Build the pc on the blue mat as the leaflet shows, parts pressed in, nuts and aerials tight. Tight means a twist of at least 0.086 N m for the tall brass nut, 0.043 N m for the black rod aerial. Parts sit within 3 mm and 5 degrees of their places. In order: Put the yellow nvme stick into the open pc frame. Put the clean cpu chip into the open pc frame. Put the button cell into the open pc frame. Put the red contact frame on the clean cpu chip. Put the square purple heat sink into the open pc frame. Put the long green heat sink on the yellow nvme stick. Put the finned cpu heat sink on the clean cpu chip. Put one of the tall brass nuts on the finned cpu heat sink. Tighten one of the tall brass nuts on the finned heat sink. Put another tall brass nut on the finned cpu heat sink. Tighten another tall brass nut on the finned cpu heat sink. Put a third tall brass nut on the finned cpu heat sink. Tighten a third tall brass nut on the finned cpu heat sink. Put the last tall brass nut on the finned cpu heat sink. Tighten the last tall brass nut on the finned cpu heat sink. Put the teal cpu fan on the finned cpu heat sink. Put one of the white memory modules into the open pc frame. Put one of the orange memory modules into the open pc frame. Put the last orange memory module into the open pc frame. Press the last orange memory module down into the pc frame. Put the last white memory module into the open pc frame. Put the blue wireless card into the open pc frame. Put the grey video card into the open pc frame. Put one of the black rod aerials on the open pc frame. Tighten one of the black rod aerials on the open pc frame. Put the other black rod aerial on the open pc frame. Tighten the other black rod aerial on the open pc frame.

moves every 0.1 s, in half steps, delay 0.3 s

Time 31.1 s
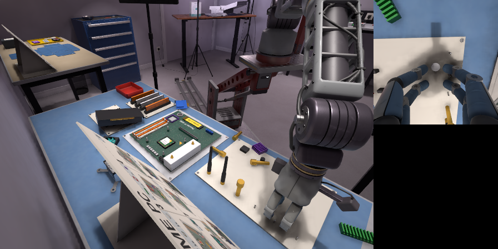C536 R554606305500600500427500432028t518478647i518522647m482523646r482478646e578496383

R500500500i500501500
hold
hold
hold
hold
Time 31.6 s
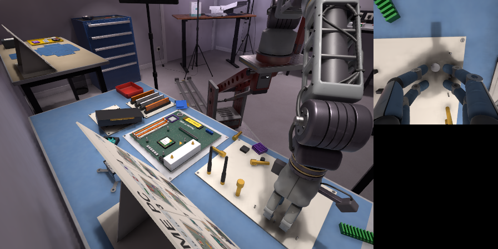C536 R554607305500600500427500432029t518478647i518523647m482523646r482477646e578497383

hold
Rt500501500i500499500
Rt500505500i500495500m500496500r500504500
hold
Rt500505500i500495500m500496500r500504500
Rt500505500i500495500m500496500r500504500
Rt500505500i500495500m500496500r500504500
Rt500505500i500495500m500496500r500504500
Rt500505500i500495500m500496500r500504500
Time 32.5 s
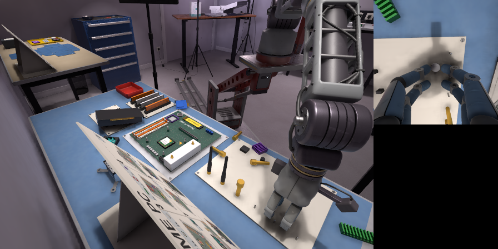C536 R554607305500600500427500432018t518483647i518517647m482519646r482481646e578497383

Rt501500500i500499500m500496500r500504500
R500502500m500496500r500504500
R500504500m500495500r500504500
Rt500499500m500495500r500505500
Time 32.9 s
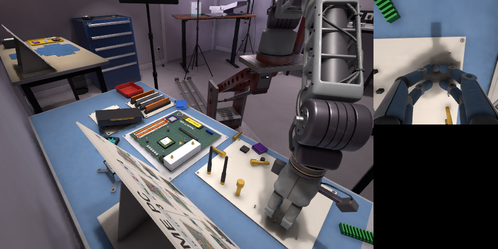C536 R554607305500600499427499432009t518489647i518514647m482514646r482486646e578497383

Rm500495500r500505500
Rm500495500r500505500
Ri500499500m500498500r500502500
Rt500504499i500494498m500496498r500504498
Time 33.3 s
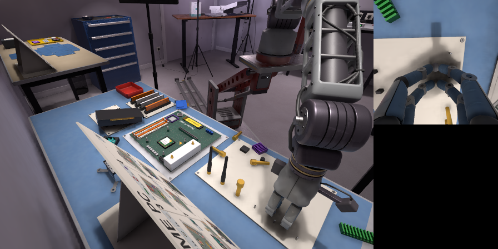C536 R554607305500600499427499432010t519487647i518513647m482509647r482491646e578497383

Rt500506498i500490496m500493496r500507496
Rt500507498i500489496m500491496r500508496
Rt500506498i500490496m500491496r500509496
Rt500506497i500489496m500490495r500510495
Rt500507497i500488495m500489495r500512495
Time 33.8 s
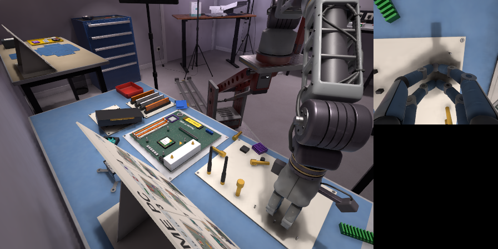C536 R554607305500600499427499432005t519490646i518511646m482506646r482494646e578497383

R499502502m500488495
R496480507
R492450514502498501500
R488416521502494501500
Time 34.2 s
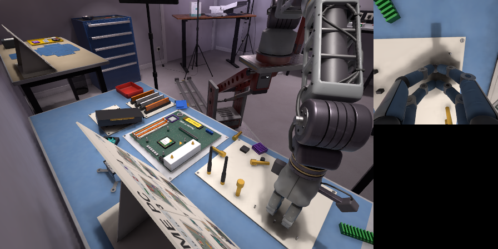C536 R554607305500600499427499432004t519490646i518510646m482505646r482494646e578497383

R485400526500490500500
R477394535500488500500
R471402548500490500500
R459434568502494501500
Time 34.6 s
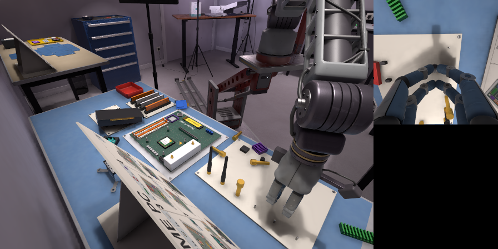C536 R552597308499600500428500430004t519490646i518510646m482505646r482494646e577488386

R446470591
R439494603
R437498607
R438500605501502498500
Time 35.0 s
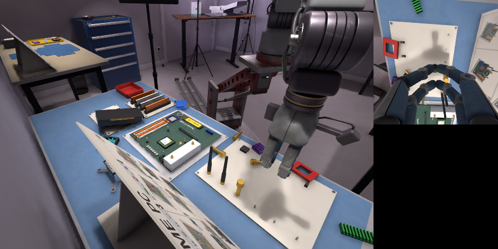C536 R546578319499600499433499426004t519490646i518510646m482505646r482494646e575469396

R438500605
R438498605502504501500
R440498606502504501500
R438498605502504501500
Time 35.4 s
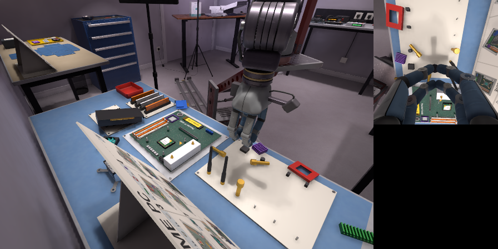C536 R533577341500600500433500426004t519490646i518510646m482505646r482494646e568457407

R438500605500506500500
R439500603500506500500
R438498605502506501500
R438498605502508501500
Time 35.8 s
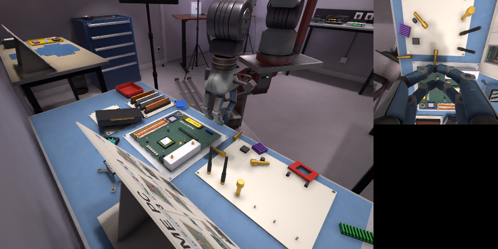C536 R520577364500600500431500428004t519490646i518510646m482505646r482494646e561450419

R438498605502508501500
R438500605502508501500
R439504603502510501500
R447530589
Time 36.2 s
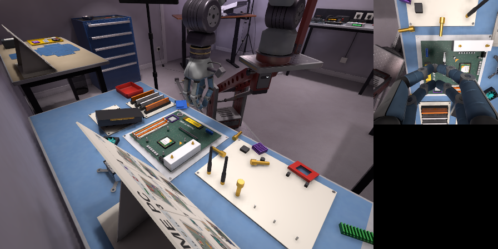C536 R507576387500600500427500431004t519490646i518510646m482505646r482494646e554446431

R459564571500500500500
R471586550500494500500
R480590535502494501500
R487578523502494501500
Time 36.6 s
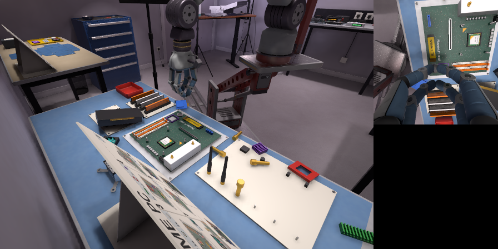C536 R494579408499600500423500436004t519490646i518510646m482505646r482494646e546445442

R491558516
R495532509
R499512502
R500502500
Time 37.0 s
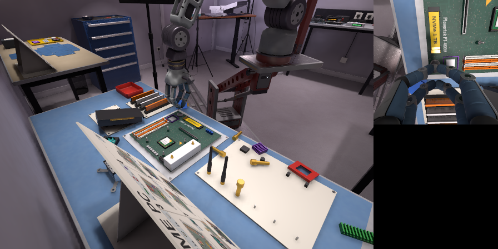C536 R489597417500600501426500433004t519490646i518510646m482505646r482494646e535456441

R500500500
hold
hold
hold
R500502500
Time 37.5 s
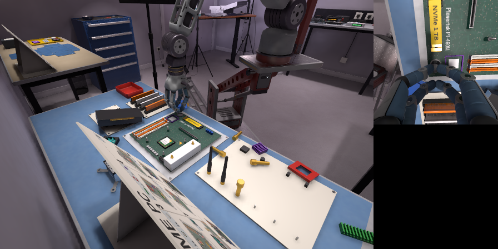C536 R489601418500600500426500432004t519490646i518510646m482505646r482494646e532459441

R501506498
R502510497
R504510498
R504510498
R502510497498498499500
R501512498
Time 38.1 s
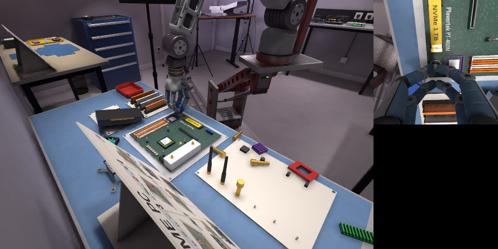C536 R489602417500600501426500432004t519490646i518510646m482505646r482494646e532459441

R499512502500500500500
R500514500
R500518500
R500522500
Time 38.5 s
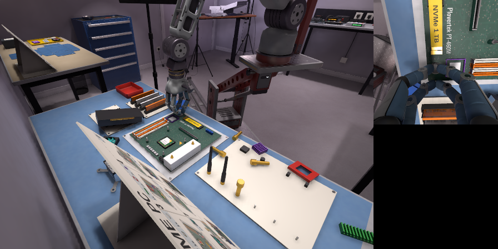C536 R489604417500600500427500432004t519490646i518510646m482505646r482494646e531461440

R500526500
R500530500
R500536500
R500500500502500501500
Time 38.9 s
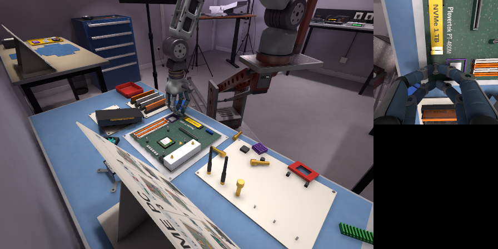C536 R489605417501600500427500432004t519491645i518511646m482505646r482494646e531461440

hold
R500504500
hold
hold
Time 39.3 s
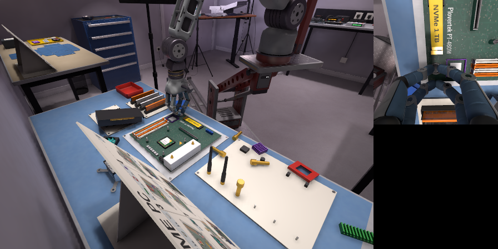C536 R489604417502600499427501432004t519490645i518510646m482505646r482494646e531461440

hold
R500506500501500503500m500489494r500511494
Rt500503498i500494497m500496497r500505497
R500504500t500497500i500501500m500505500r500495500
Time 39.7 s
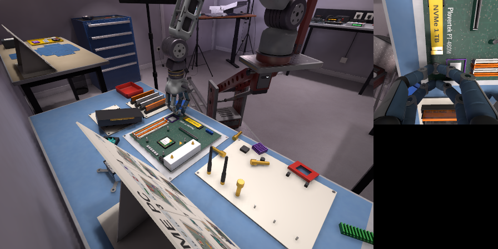C536 R489604417501600500427501432004t519490646i518510646m482505646r482494646e531461440

R500500500t500494501i500506501m500510501r500490501
R500494500i500507501
R500488500t500494502
R500486500i500502500m500503500
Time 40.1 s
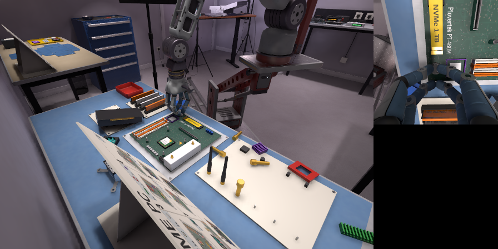C536 R489605417500600500427500432005t519489645i518510645m482508646r482492646e531461440

R500486500t499500500
Rt500501500
hold
hold
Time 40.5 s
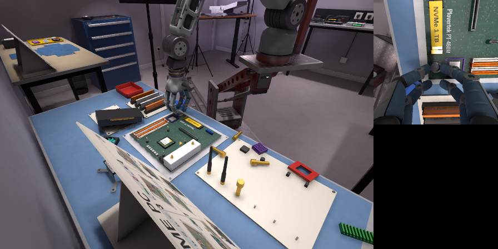C536 R489602417500600500427500432017t519483647i518516646m482515647r482484647e532460440

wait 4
R500502500t500504500i500497500m500497500r500504500
R501506503t500506500i500496500m500495500r500505500
R501510505499500497500t500506500i500496500r500505500
R501512503t500506500i500495500m500495500r500505500
R500512500t500506500i500496500m500495500r500505500
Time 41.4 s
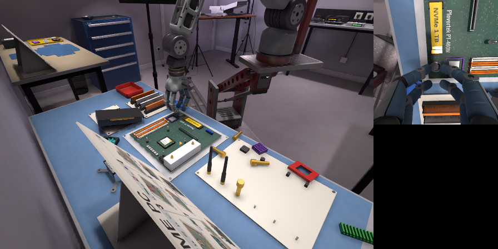C536 R489602417500600500427500432013t519486647i518515646m482515647r482486647e532459441

R500512500t500505500i500495500m500495500r500505500
R500512500i500495500m500495500r500505500
R500500500t500501499m500496500
Ri500495500
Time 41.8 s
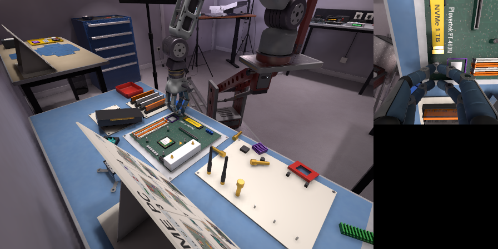C536 R489604418501600500427501432000t519494647i518510646m482509647r482492647e531461441

Rt500505498i500497498m500495498r500505498
Rt500506498i500496498m500493497r500507497
Ri500496498m500494497
R500500500r500507497
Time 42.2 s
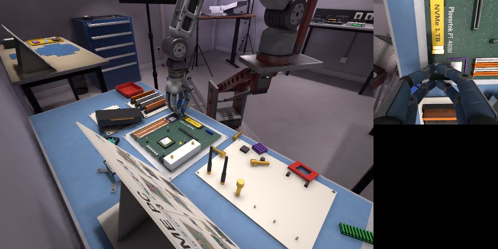C536 R489604418501600500427501432000t519493647i518507647m482507648r482493648e531461441

Rt500506497i500494497m500492496r500509496
R498502499t500505498i500496498m500494497r500507497
hold
R496502500i500495498
Rt500508497i500490496m500489495r500512495
R495502497t500510495i500487494m500486493r500515493
R495502497
Ri500487494r500514493
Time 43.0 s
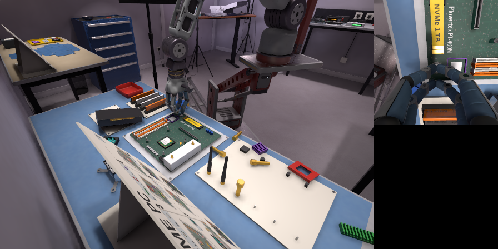C536 R489604418501600500427501432000t519496647i518508646m482506647r482494647e531461441

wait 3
R500506500
R500512500
R500516500
R500520500
R500526500
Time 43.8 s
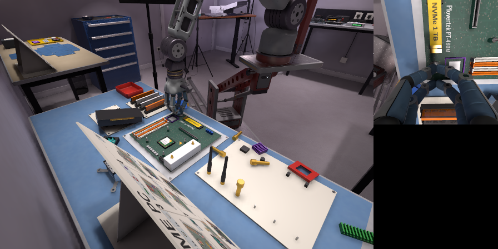C536 R488605417501600500427501432000t519497646i518508646m482506647r482495647e530462440

R500530500
hold
R498502499500500500500
R500502500502500501500
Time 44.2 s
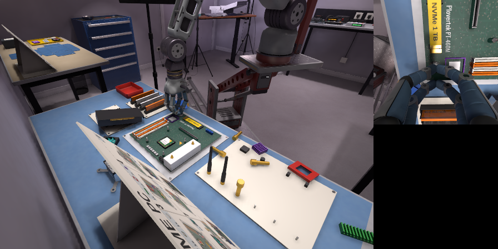C536 R488605417502600499427500431000t519496645i518507645m482506647r482495647e530462441

hold
hold
hold
hold
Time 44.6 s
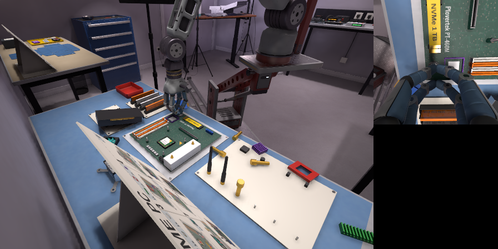C536 R488605417502600499427501431000t519497646i518508646m482506647r482495647e530462441

hold
R502506501502502501500
R502512501
R502518501502500501500
R502524501
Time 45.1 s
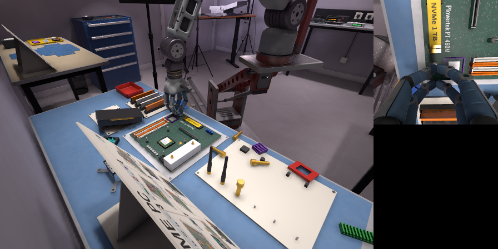C536 R488605417502600499427501432000t519497646i518508646m482506647r482495647e530462441

R502526501
hold
hold
R502514501t500508497i500488495r500513493
R502506501503500502500t500502499i500494498m500494496r500506496
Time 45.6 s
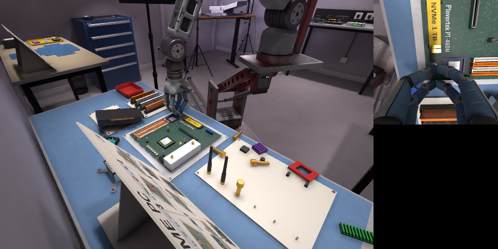C536 R488605417501600499427500432000t519497645i518508645m482506647r482495647e530462440

R502500501t500492501i500503500m500504499r500495499
R502496501t500488501i500508501m500510500r500490500
R502490501t500489501
R500486500r500493501
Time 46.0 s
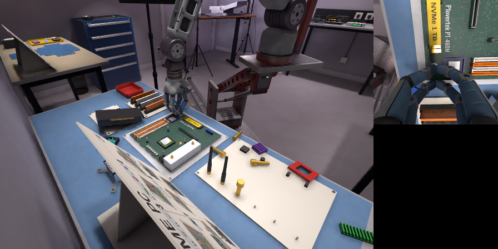C536 R488605417501600499427501432000t519497645i518508645m482506646r482495647e530462440

R500486500
R500490500
R500494500
hold
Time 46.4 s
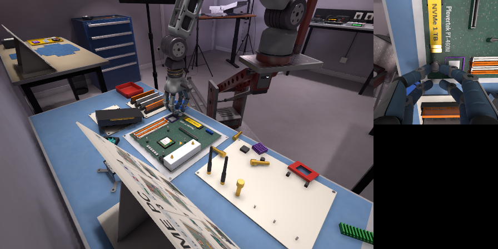C536 R488603417501600500427501432014t519485646i518515646m482515646r482486647e531460441

hold
hold
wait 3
R500502500t500503500i500497500m500497500r500504500
R502506501t500505500i500495500m500496500r500505500
